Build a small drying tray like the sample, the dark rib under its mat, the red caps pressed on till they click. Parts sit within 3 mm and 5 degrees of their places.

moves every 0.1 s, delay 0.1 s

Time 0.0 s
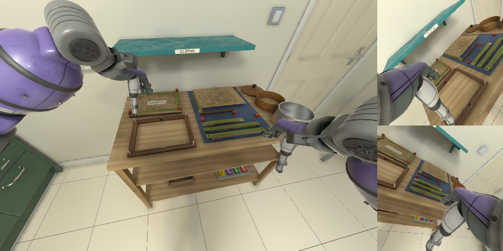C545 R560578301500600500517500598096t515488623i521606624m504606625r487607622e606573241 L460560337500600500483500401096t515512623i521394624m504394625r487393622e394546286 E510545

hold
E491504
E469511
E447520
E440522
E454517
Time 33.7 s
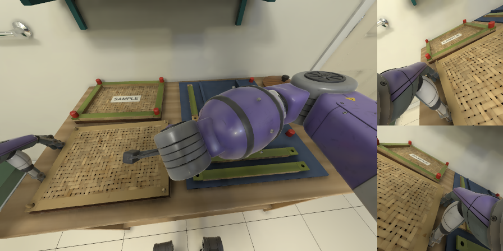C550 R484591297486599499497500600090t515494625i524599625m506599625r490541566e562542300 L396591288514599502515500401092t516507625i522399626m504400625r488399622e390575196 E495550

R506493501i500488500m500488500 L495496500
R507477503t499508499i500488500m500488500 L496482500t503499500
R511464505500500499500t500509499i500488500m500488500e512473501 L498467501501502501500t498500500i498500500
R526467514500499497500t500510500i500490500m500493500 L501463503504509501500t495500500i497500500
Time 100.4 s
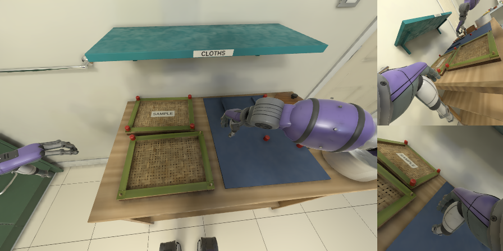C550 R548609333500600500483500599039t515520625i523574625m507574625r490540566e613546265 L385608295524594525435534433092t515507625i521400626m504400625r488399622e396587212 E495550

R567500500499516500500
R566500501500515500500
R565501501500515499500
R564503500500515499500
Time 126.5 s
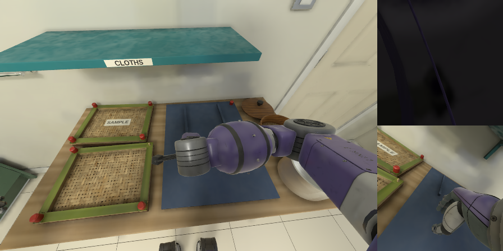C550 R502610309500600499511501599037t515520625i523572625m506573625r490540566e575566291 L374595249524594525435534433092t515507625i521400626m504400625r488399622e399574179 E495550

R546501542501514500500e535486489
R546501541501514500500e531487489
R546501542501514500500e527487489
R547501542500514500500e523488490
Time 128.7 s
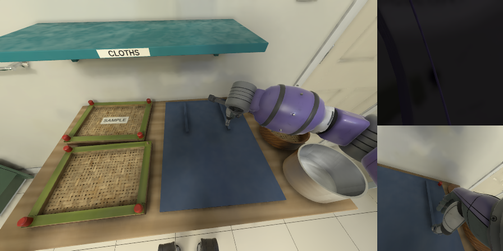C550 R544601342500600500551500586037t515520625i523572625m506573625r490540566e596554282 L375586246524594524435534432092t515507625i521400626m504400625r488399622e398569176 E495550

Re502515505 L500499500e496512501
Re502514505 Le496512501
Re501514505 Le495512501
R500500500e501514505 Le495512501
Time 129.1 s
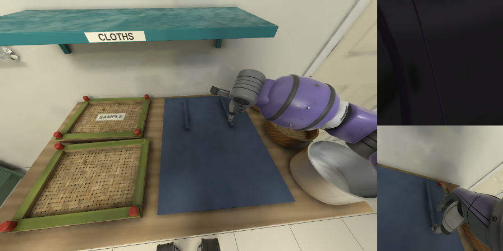C550 R544592340500600500551500586037t515520625i523572625m506573625r490540566e597551281 L375577243524594524435534432092t515507625i521400626m504400625r488399622e396565174 E495550

Re501514505 L500500500e495512502
Re500513505 Le495512502
Re500513505 Le495512502
Re500512505 L500501500e496510502
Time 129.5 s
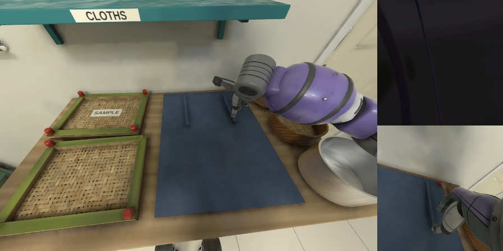C550 R544584338500600500551500586037t515520625i523572625m506573625r490540566e598548281 L375568241524594525435534432092t515507625i521400626m504400625r488399622e395561173 E495550

R500500500e500510504 Le497508501
R500501500e499507503
Re499505502
hold
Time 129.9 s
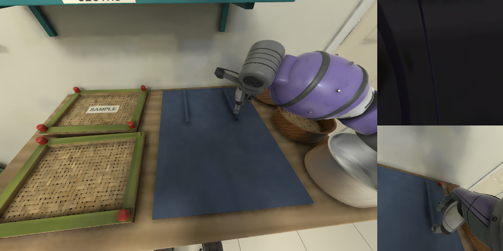C550 R544579336500600500551500586037t515520625i523572625m506573625r490540566e598546281 L375563240524594525435534432092t515507625i521400626m504400625r488399622e393559172 E495550

L500501500
hold
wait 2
R506501515500502500500
R512502532500504500500
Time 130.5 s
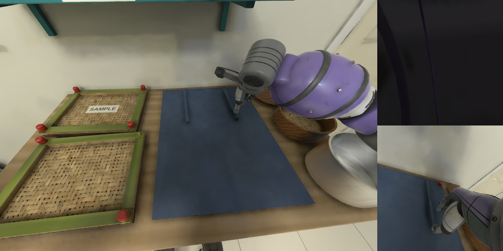C550 R544579337500600500551500586037t515520625i523572625m506573625r490540566e597547282 L375564240524594525435534432092t515507625i521400626m504400625r488399622e394559172 E495550

R517502547500505500500
R521503555500506500500
R523502558501507500500
R523503560501507500500e477493519
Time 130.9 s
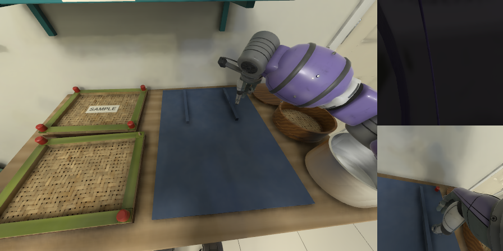C550 R552580357500600499558501582037t515520625i523572625m506573625r490540566e591546287 L375564240524594525435534432092t515507625i521400626m504400625r488399622e394559172 E495550

R523503560501507500500e472491521
R523503559501507500500e465490523
R520506553501506500500e461491521
R516510544502505499500e460492518
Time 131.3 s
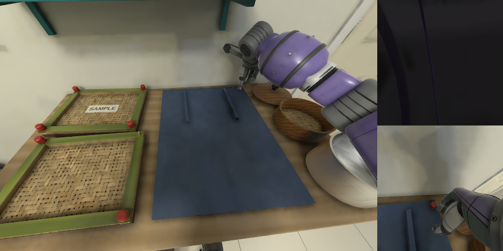C550 R561581380499600498565502576037t515520625i523572625m506573625r490540566e577541296 L375563240524594525435534432092t515507625i521400626m504400625r488399622e393559172 E495550

R510509526
R504506511
hold
hold
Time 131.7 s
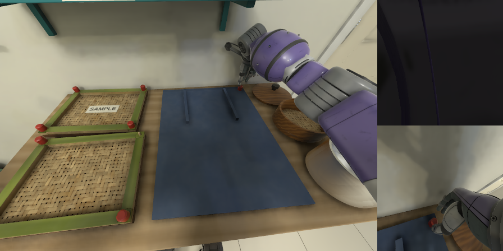C550 R565584390500600500568500573037t515520625i523572625m506573625r490540566e570541299 L375563240524594524435534432092t515507625i521400626m504400625r488399622e394559172 E495550

R500500500500500500500
hold
hold
R499508498t500505499i500497500m500497500
R499516497t500507499i500495500m500495500
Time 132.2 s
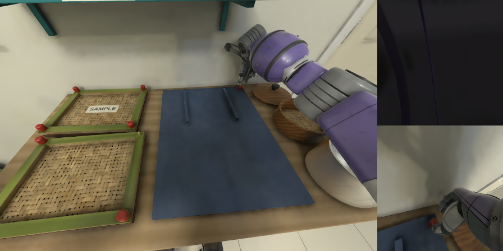C550 R565584390500600500568500573037t515521625i523572625m506573625r490540566e570541299 L375563240524594525435534432092t515507625i521400626m504400625r488399622e393559172 E495550

R499518497m500495500
R499514499t500504500i500495500m500495500
R500507500t500503500i500495500m500495500
R500503500t499503500i500495500m500495500
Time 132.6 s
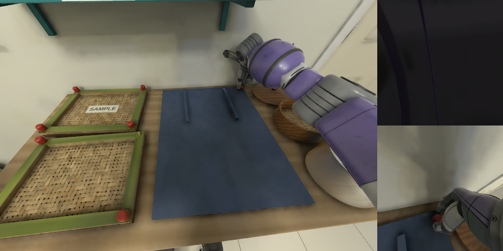C550 R564591389500600500568500573023t516528624i523566625m506566625r490540566e571544298 L375563240524594525435534432092t515507625i521400626m504400625r488399622e393559172 E495550

Rt499503500i500495500m500495500
Rt500504500i500495500m500495500
Rt500499500i500495500m500497500
Rt500502499i500499499m500499499
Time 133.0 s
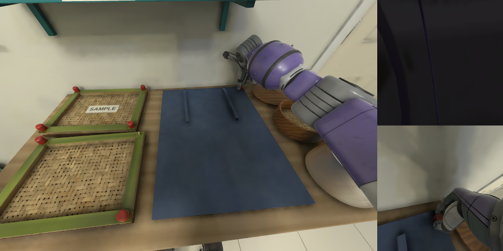C550 R564591389500600500568500573016t515529625i524561626m506561626r490540566e571544298 L375563240524594525435534432092t515507625i521400626m504400625r488399622e393559172 E495550

Rt501507498i500498499m500498498r500500499
R500500500t501513497i499497499m500496498r500500497
R500493500i499495498
R500486500m499494498r500500497
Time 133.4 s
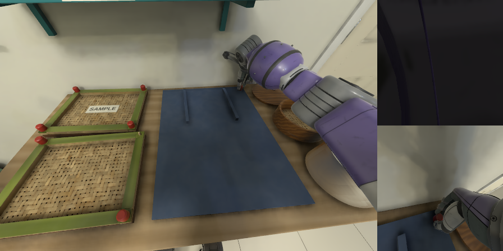C550 R564591389500600500568500573015t515531624i524561626m507561625r490540564e571544298 L375563240524594525435534432092t515507625i521400626m504400625r488399622e393559172 E495550

R500481500i499494498r500500497
R500481500
R500485500r500501497
R500493500
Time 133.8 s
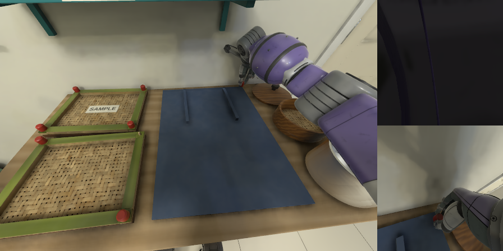C550 R564584389500600500568500573014t515531624i523560625m506560625r490540560e571541298 L375563240524594525435534432092t515507625i521400626m504400625r488399622e394559172 E495550

R500497500
Rt501511497r500501498
hold
hold
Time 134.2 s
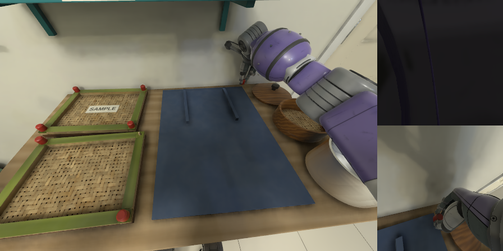C550 R564582389500600500568500573014t515531624i523560625m506560625r490542558e571541298 L375563240524594525435534432092t515507625i521400626m504400625r488399622e393559172 E495550

R489492493500498500500r500501498
R477485484500495500500
R463487474500492500500e516502494
R455495468500490500500e514505494
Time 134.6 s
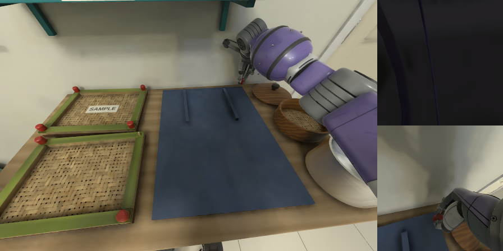C550 R558578384500600500564500576014t515531624i523560625m506560625r490543555e575541297 L375563240524594525435534432092t515507625i521400626m504400625r488399622e393559172 E495550

R450500465500489500500e508508495
R448501464499488500500e502508497
R448501464499488500500e497507500
R448501464499489500500e492507502
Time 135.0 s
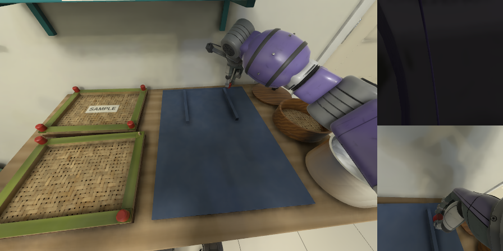C550 R538578370500600501551499586014t515531624i523560625m506560625r490543555e577544295 L375563240524594524435534432092t515507625i521400626m504400625r488399622e393559172 E495550

R446501463499489500500e487506504
R446501463499488500500e484506505
R447501463499488500500e481505506
R448500464499489500500e478505506
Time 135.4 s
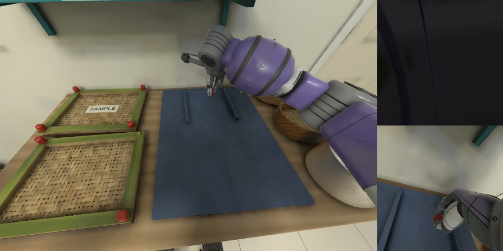C550 R516578355501600501537499593014t515531624i523560625m506560625r490543555e571546297 L375563240524594524435534432092t515507625i521400626m504400625r488399622e393559172 E495550

R449500465499489500500e475505506
R449500465500489501500e471504506
R447501464500488501500e469499507
R449500464500488500500e469488508
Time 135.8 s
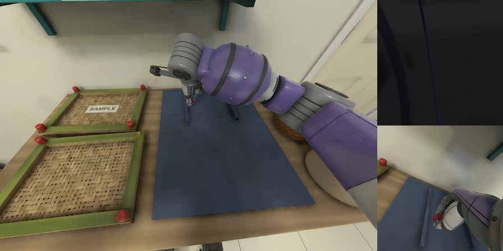C550 R495578340500600501522499598014t515531624i523560625m506560625r490543555e559547300 L375563240524594524435534432092t515507625i521400626m504400625r488399622e393559172 E495550

R449500464499489500500e467480508
R448499464499489500500t500511497e465473507
R449500465499489500500e463470505
R450501466500489500500e460480501
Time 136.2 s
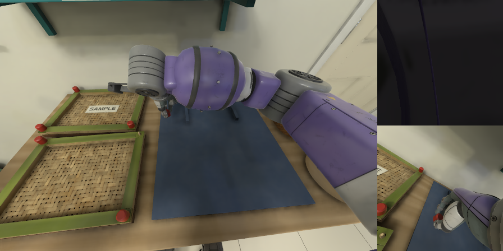C550 R473578325501600500505500600014t515531624i523560625m506560625r490543555e545537303 L375563240524594524435534432092t515507625i521400626m504400625r488399622e393559172 E495550

R456505470500490500500e464494498
R464508474500492501500
R478508484499495501500
R491505494
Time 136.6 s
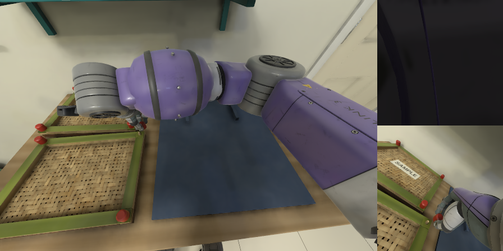C550 R456580314500600501492499600014t515531624i523560625m506560625r490543555e532536302 L375563240524594525435534432092t515507625i521400626m504400625r488399622e393559172 E495550

hold
hold
hold
R501501500
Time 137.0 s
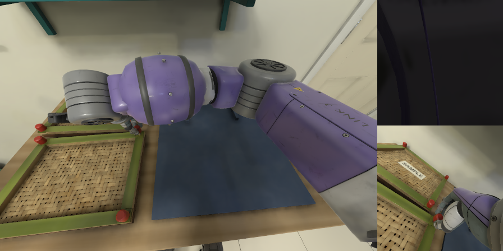C550 R455581313500600500492500600014t515531624i523560625m506560625r490543555e532537302 L375563240524594525435534432092t515507625i521400626m504400625r488399622e393559172 E495550

R500504500
R500506500
R500506500
R500505500
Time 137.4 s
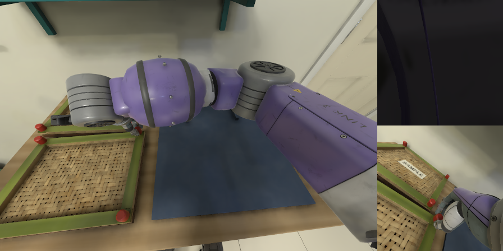C550 R455583313500600500491500600014t514531624i523560625m506560625r490543555e532538302 L375563240524594525435534432092t515507625i521400626m504400625r488399622e393559172 E495550

R500506500
R500505500
hold
hold
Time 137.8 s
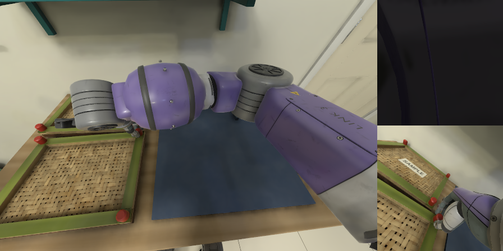C550 R455585313500600500492500600014t514531624i523560625m506560625r490543555e532539301 L375563240524594525435534432092t515507625i521400626m504400625r488399622e393559172 E495550

hold
R500501500t500506498i500498499m500498499
Rt500499500i500499500m500499500
Ri500501500m500501500
R500500500t500499500i500502500m500502500
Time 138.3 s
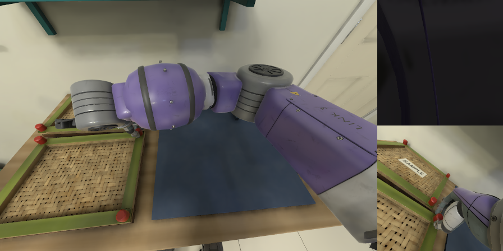C550 R455585313500600500492500600016t514529624i524560625m506561625r490543555e532539301 L375563240524594525435534432092t515507625i521400626m504400625r488399622e393559172 E495550

R500493500t500498500i500503500m500503500
R500485501t500497500i500503500m500503500
R499485508t500494500i500508500m500508500r500498504
R499491515r500499505
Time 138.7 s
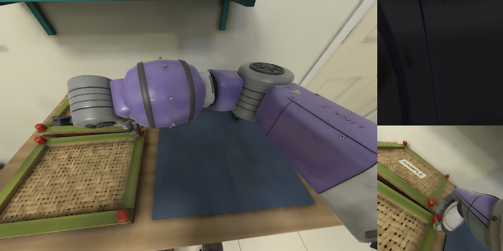C550 R455581313500600500491500600022t514527624i524564625m506565625r490543555e532537302 L375563240524594525435534432092t515507625i521400626m504400625r488399622e393559172 E495550

R499497516t501497500r500499505
R499501511i500502500r500499506e500497500
R499505505i500501500r500499505e501499500
R500508502501500500500r500499504
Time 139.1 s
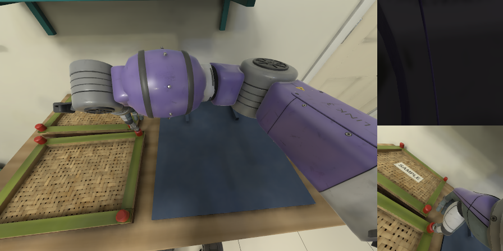C550 R455580319500600500492500600033t515523624i524570625m506571625r490541563e532536302 L375563240524594525435534432092t515507625i521400626m504400625r488399622e393559172 E495550

R501510500
R501512500
hold
Rt500501501
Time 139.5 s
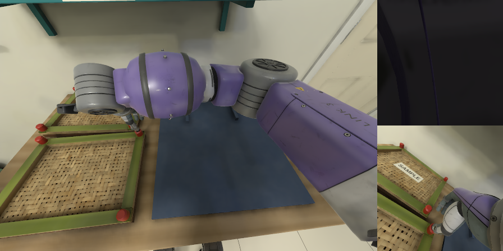C550 R454581319499600500492500600033t515522624i524570625m506571625r490540566e532537302 L375563240524594525435534433092t515507625i521400626m504400625r488399622e393559173 E495550

hold
hold
R506496496501498499500t500494501i500507500m500507500 L493492498e496491499
R513482490501496499500t500486501i500513500m500512500 L486484494e492479497
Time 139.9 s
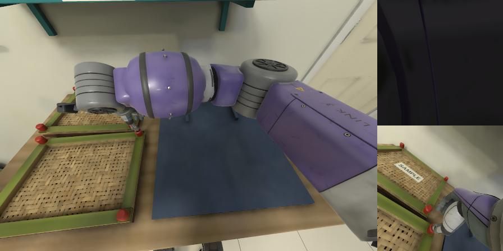C550 R455581318500600499491501600035t516522625i524572625m506572625r490540566e533536302 L374562240524594525435534432092t515507625i521400626m504400625r488399622e393558172 E495550

R526472477502492500500t499484500i500512500m500512500e527480505 L482479491e491469495
R539473465501488500500t500492499e541473504 L481479490e490472499
R547477461500486500500e549477502 L481479490e490478504
R547480464500485499500e549485498 L483481492e491482504
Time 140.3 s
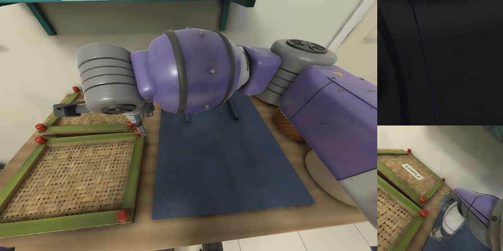C550 R469570306499600501476499597060t515509624i524584625m506584625r490540566e548528304 L366554236524594525435534433092t515507625i521400626m504400625r488399622e389547172 E495550

R547481468499484499500e551490495 L488487495e495484502
R546481473499485499500e552491491 L494494497e498488499
R542482483499486499500
R533485494500489499500
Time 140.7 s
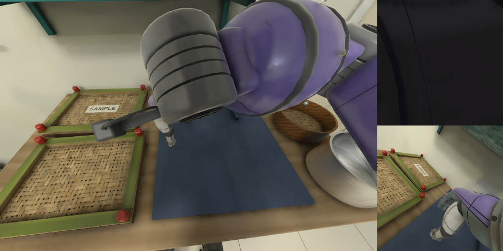C550 R488562295500600501456499590060t515509624i524584625m506584625r490540566e569524300 L363549234524594525435534433092t515507625i521400626m504400625r488399622e387542172 E495550

R520491500499493500500
R509496496499497500500
R503499485
R500499486
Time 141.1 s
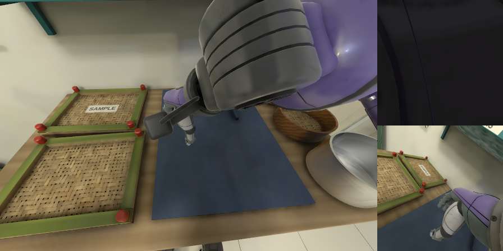C550 R493560292500600500450500587060t515509624i524584625m506584625r490540566e576524297 L363550234524594525435534433092t515507625i521400626m504400625r488399622e388542172 E495550

R500500493
hold
hold
hold
